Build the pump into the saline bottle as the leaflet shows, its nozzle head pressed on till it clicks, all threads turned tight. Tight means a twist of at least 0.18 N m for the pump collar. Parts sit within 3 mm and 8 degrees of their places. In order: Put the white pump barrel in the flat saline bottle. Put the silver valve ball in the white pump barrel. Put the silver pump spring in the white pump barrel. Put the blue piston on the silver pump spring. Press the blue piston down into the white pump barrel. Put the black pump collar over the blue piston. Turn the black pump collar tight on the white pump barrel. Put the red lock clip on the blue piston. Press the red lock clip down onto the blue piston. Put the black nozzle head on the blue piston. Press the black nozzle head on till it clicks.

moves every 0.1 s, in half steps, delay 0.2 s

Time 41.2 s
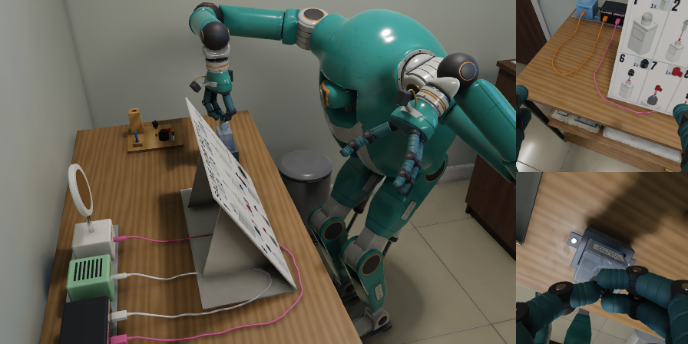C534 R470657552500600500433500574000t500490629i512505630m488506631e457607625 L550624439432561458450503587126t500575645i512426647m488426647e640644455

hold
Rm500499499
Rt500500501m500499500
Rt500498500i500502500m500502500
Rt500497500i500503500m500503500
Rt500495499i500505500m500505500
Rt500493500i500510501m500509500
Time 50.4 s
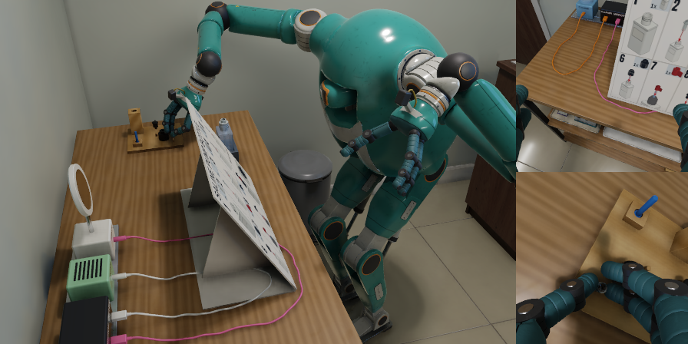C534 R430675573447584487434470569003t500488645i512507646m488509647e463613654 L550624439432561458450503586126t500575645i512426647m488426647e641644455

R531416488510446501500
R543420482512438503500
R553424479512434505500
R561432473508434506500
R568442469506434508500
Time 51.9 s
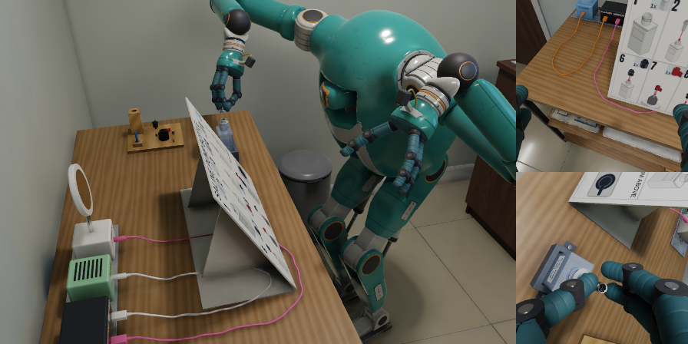C534 R473647554484580442442445440003t500488645i512507646m488509647e468599661 L551624439432561458450503587126t500575645i512426647m488426647e640644454

hold
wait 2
R498502500
R498506500502500500500
R500508500
R500506500
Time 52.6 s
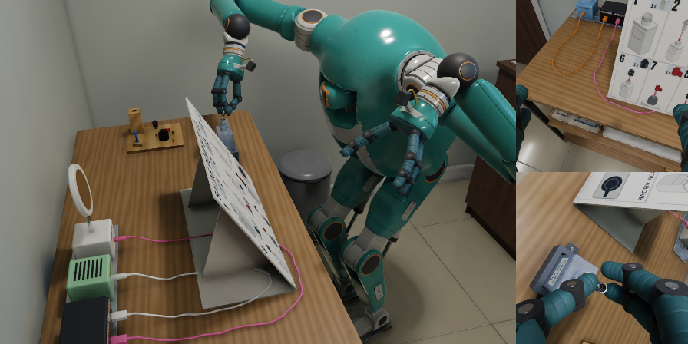C534 R474650553486579440445444438003t500488645i512507646m488509647e468601662 L551624439432561458450503587126t500575645i512426647m488426647e640644454

R502504500
R504502500
R504502502
R504502502
R502502500502500492500
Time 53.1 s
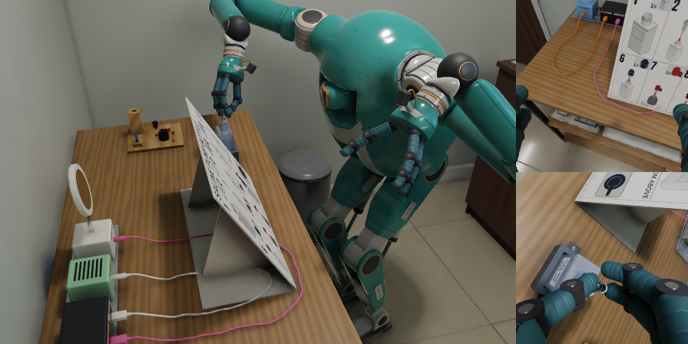C534 R474651554486580441445444438003t500488645i512507646m488509647e468601661 L551624439432561458450503586126t500575645i512426647m488426647e640644454

R496500498505500482500
R492500498505500472500
R490502497508500468500
R490502497508500468500
R490502497505500472500
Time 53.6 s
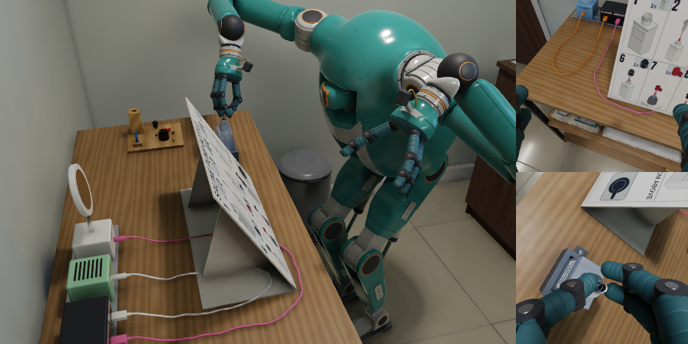C534 R474651554496582444439454436003t500488645i512507646m488509647e467602661 L551624439432561458450503586126t500575645i512426647m488426647e640644454

R492506500503500482500
R496508500
hold
hold
hold
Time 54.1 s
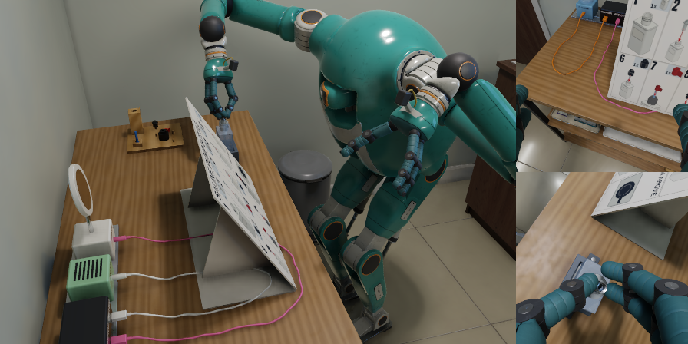C534 R472653553513584447431470434003t500488645i512507646m488509647e466604659 L550624439432561458450503587126t500575645i512426647m488426647e640644454

Rt500501500m500499499
Rt500501500m500499500
Rt500498500i500502500m500502500
R500500500500500498500t500497500i500503500m500503500
Rt500495500i500505500m500504500
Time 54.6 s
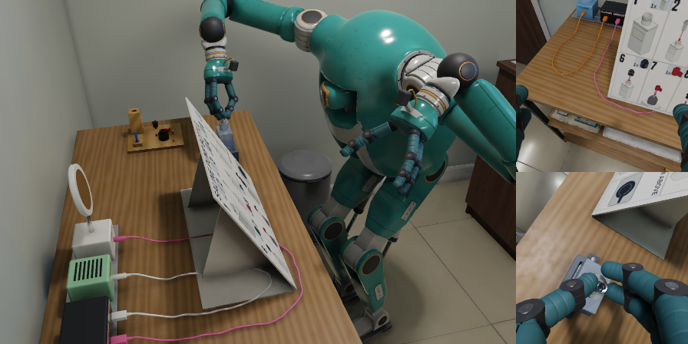C534 R472653553513584447431470435003t500488645i512507646m488509647e466604659 L551624439432561458450503586126t500575645i512426647m488426647e640644454

Rt500492500i500510500m500510500
Rt500488500i500514501m500514500
Rt500491500i500513501
hold
Rm500503500
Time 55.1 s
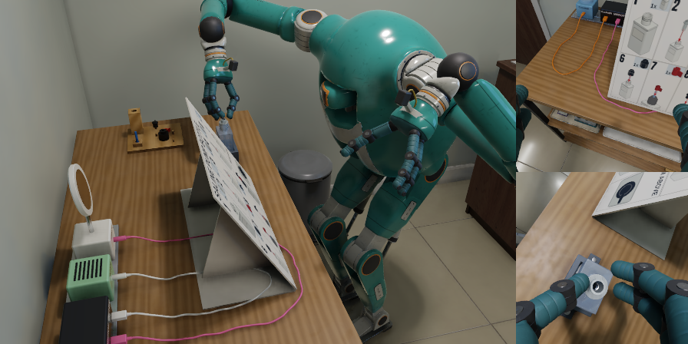C534 R472653553514584447431470435025t500478645i512519646m488520647e466604659 L551624439432561458450503586126t500575645i512426647m488426647e640644454

hold
hold
R500496500
R500488500
R494474502502504502500
R486460503502508502500
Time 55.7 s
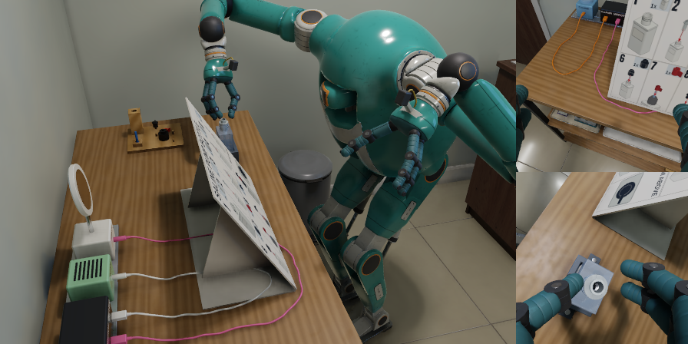C534 R473652553514584447431470434033t500474645i512525647m488525647e466604659 L550624439432561458450503586126t500575645i512426647m488426647e640644454

R472454507502514500500e508474504
R451456512504522500500
R431470516506528502500
R415490520506532504500
R407506521504532504500
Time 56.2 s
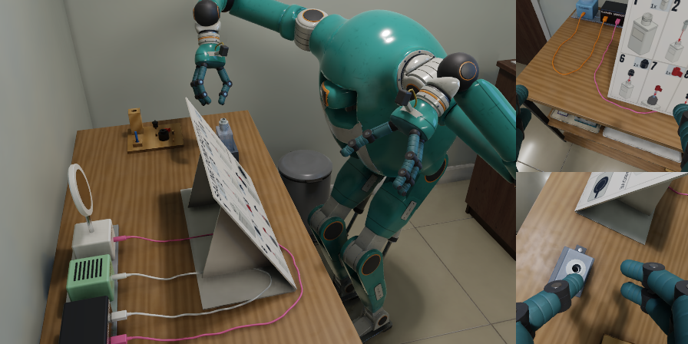C534 R466643555507585448424471442033t500474645i512525647m488525647e467599659 L551624439432561458450503586126t500575645i512426647m488426647e640644454

R407516523504534504500
R409524523502534504500
R409530521502532504500
R409534521502534504500
R411536519500534506500
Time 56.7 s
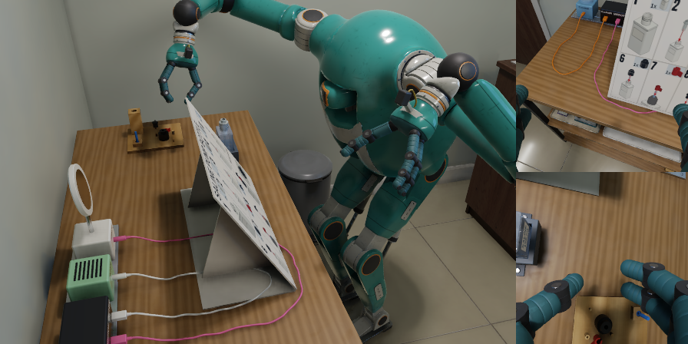C534 R438645561487587453410470469033t500474645i512525647m488525647e468600660 L551624439432561458450503587126t500575645i512426647m488426647e640644454

R415542520498532506500
R419546520498532506500e494512492
R425550518498532508500
R435550515496530508500
R451548512496524504500
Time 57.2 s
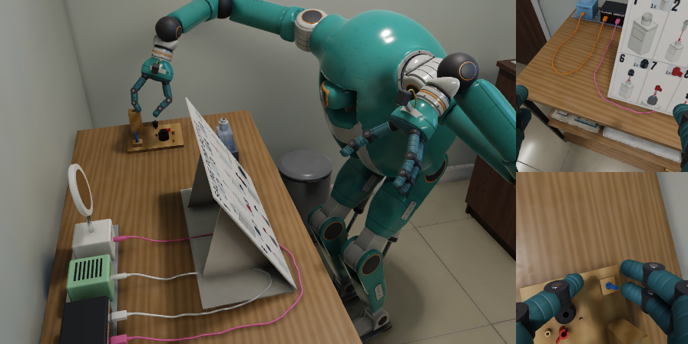C534 R414657567469586459406466498033t500474645i512525647m488525647e466604658 L551624439432561458450503586126t500575645i512426647m488426647e640644454

R470536508498516504500
R486520503498508504500
R496508500500504502500
hold
hold
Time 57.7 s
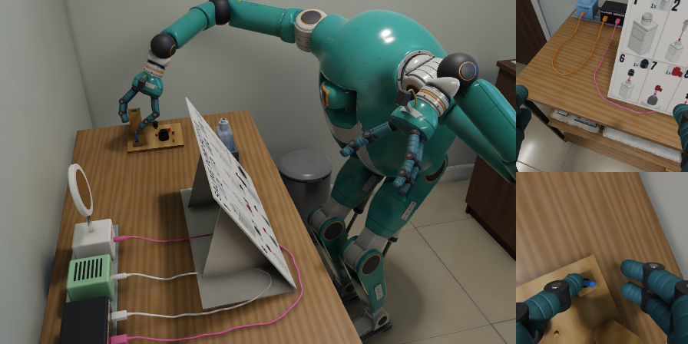C534 R404666569460583462408462515033t500474645i512525647m488525647e464608656 L550624439432561458450503587126t500575645i512426647m488426647e640644454

hold
R500510500t500505500i500495500m500494500
R502524500
R502534498t500505500i500495500
R500538498t500505500i500494500m500494500
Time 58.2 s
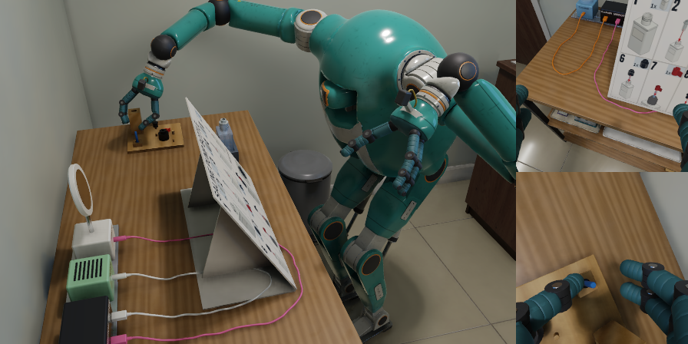C534 R404668569459584463409462515030t500476645i512523647m488523647e464609656 L551624439432561458450503587126t500575645i512426647m488426647e640644454

R500530500t500505500i500495500m500494500
R500520500t500505500i500495500m500494500
R500510500t500505500i500494500m500494500
Rt500505500i500494500m500494500
Rt500505500i500494500m500494500
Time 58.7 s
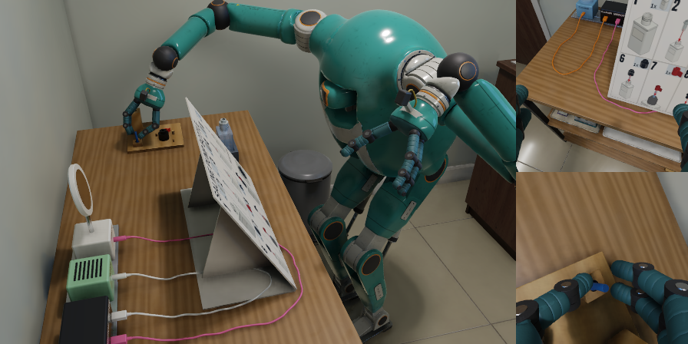C534 R404675569460584463409462515014t500484645i512516647m488514647e463612655 L551624439432561458450503586126t500575645i512426647m488426647e640644454

Rt500505500i500494500m500494500
Rt500505500i500494500m500494500
Rt500505500i500494499
Rt500502499i500498499m500497498
Rm500496498
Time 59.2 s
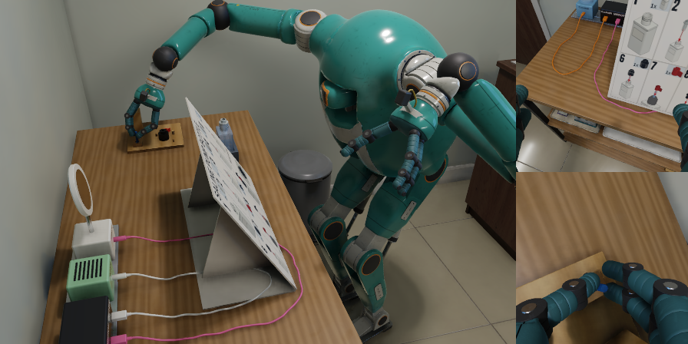C534 R404675569459584463409462515001t500490646i512507647m488508648e463612655 L551624439432561458450503586126t500575645i512426647m488426647e640644454

hold
hold
R500492500t500502499m500497499
R502482500
R504464498500500498500
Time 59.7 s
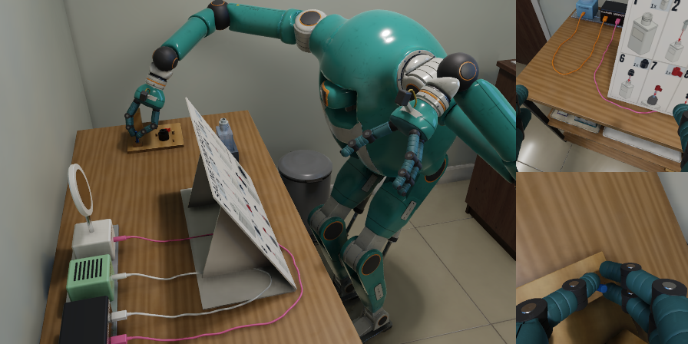C534 R404675569459584463409462515000t500490645i512506646m488507647e463612655 L550624439432561458450503587126t500575645i512426647m488426647e640644454

R510446497e502472500
R522428495500498496500
R534416492500498492500
R551412487500498492500
R565418483502498492500
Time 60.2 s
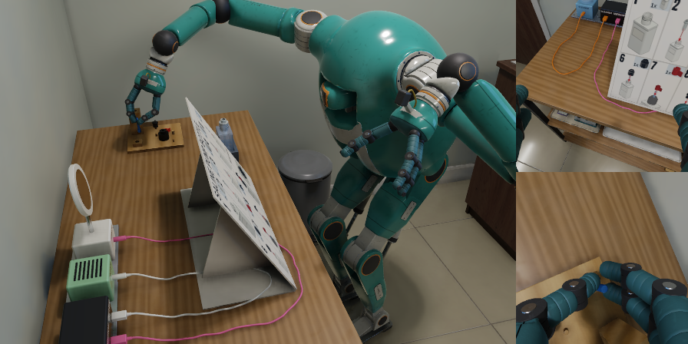C534 R408661568462585463408464514000t500490645i512506646m488507647e464607656 L551624439432561458450503587126t500575645i512426647m488426647e640644454

R575422480503498490500
R581430478503498490500
R585438476503498490500e503466488
R589446477501498490500
R595452475501498490500
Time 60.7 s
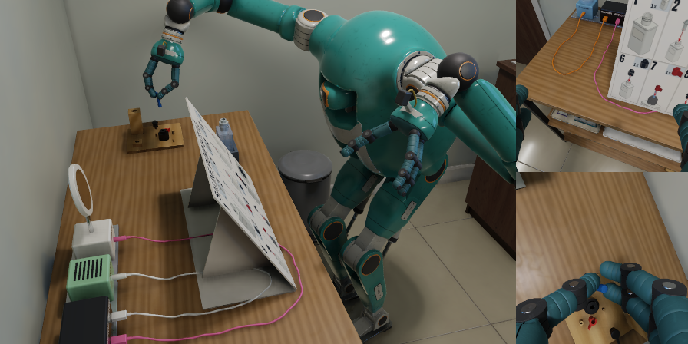C534 R428640563469588464405472512000t500490645i512506646m488507647e466599656 L551624439432561458450503586126t500575645i512426647m488426647e640644454

R600464473503498490500
R600478473503498490500
R598494473503498490500
R589520477500498492500
R575544480500498492500
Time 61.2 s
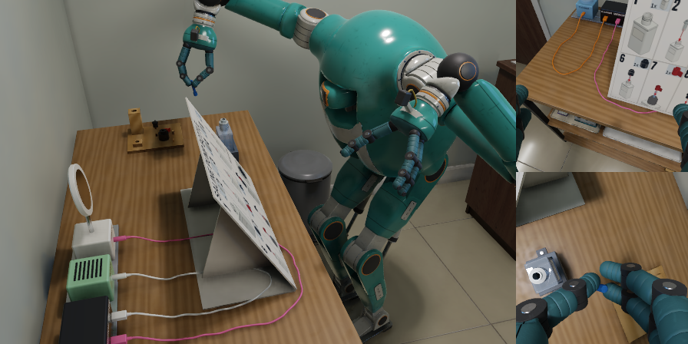C534 R452630557476591465403479510000t500490645i512506646m488507647e465592651 L551624439432561458450503586126t500575645i512426647m488426647e640644454

R551558487502498492500
R530558492502498494500e493512488
R514544495500500496500
R504524498
R502512500500500498500
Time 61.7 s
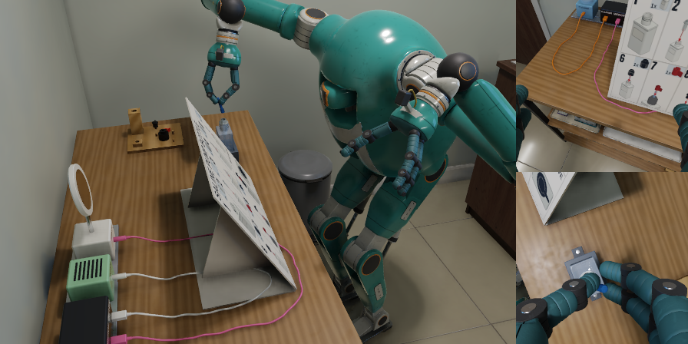C534 R470642552483592466402485509000t500490645i512506646m488507647e463594645 L550624439432561458450503586126t500575645i512426647m488426647e640644454

hold
hold
hold
R500502500
R500504500502498500500
R498506498
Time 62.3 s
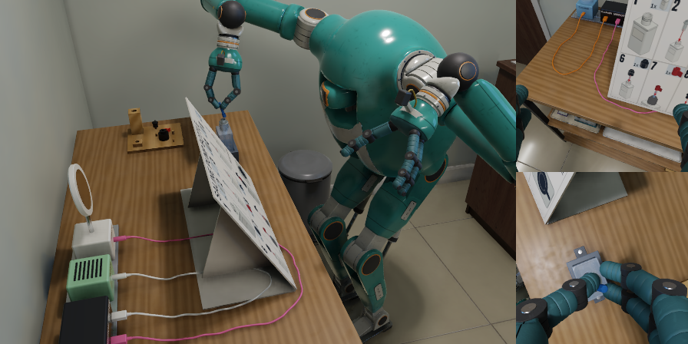C534 R470645552484593466401486509000t500490645i512506646m488507647e462595645 L551624439432561458450503587126t500575645i512426647m488426647e640644454

R498506498
R498504500
R496502500
R494500500
R496500500500500502500
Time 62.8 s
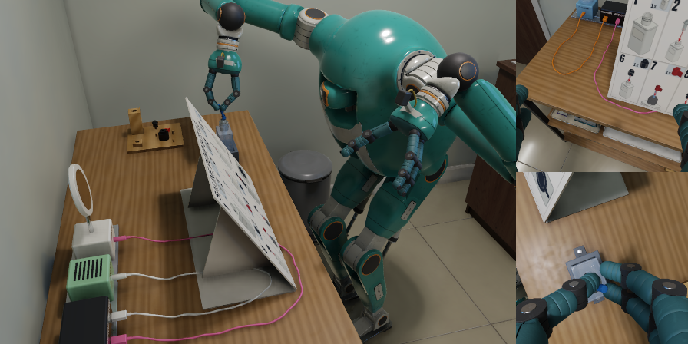C534 R470646552484593466401486508000t500490645i512506646m488507647e462596644 L551624439432561458450503586126t500575645i512426647m488426647e640644454

R500500500497500510500
R506502500497500518500
R512502503495502524500
R514504503495502528500
R514504503495500524500
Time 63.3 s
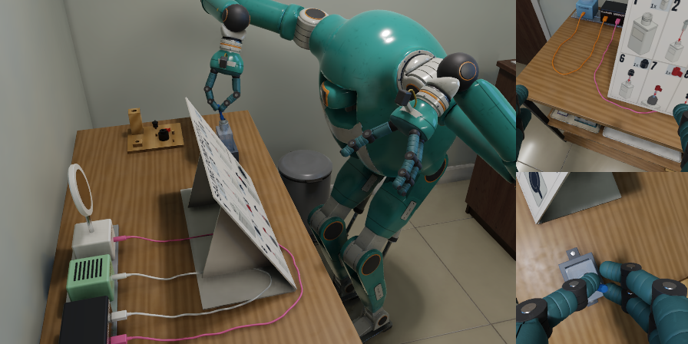C534 R470646552475590465403477508000t500490645i512506646m488507647e462596644 L551624439432561458450503586126t500575645i512426647m488426647e640644454

R510504503495500516500
R506502502498500508500
R502502500
hold
hold
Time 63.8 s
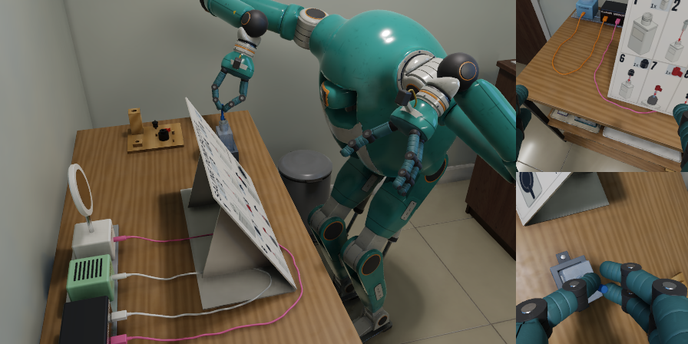C534 R472646553461584461408462510000t500490645i512506646m488508647e461595642 L551624439432561458450503587126t500575645i512426647m488426647e640644454

hold
hold
hold
hold
hold
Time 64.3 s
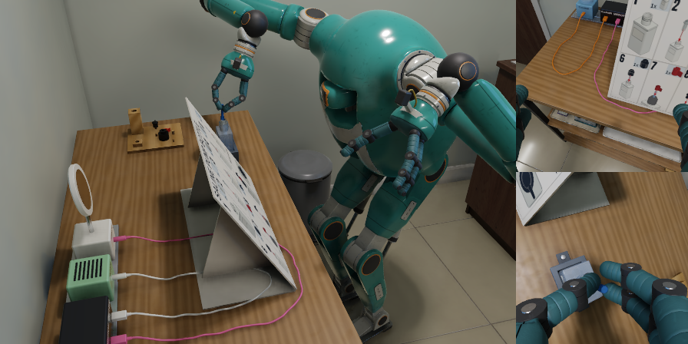C534 R472646552461584461408462510000t500490645i512506646m488508647e461595642 L551624439432561458450503587126t500575645i512426647m488426647e640644454

Rt500501500
Rm500499500
Rt500499500i500501500m500501500
Rt500498500i500503500m500502500
Rt500496500i500504500m500504500
Rt500495500i500505500m500505500
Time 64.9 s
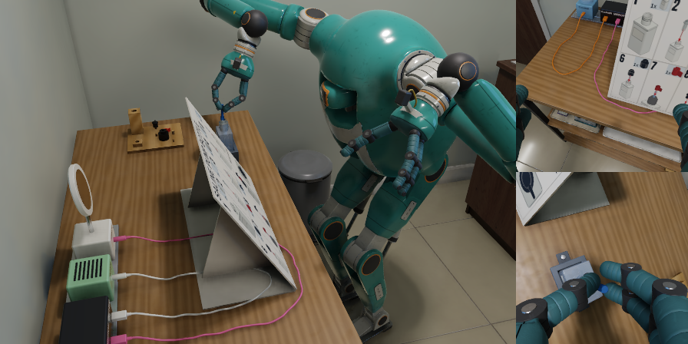C534 R472646552461584461408462510001t500490645i512507646m488509648e461595642 L551624439432561458450503587126t500575645i512426647m488426647e640644454

Rt500494500i500507500m500507499
Rt500496500
Rt500498500
Ri500503501
hold
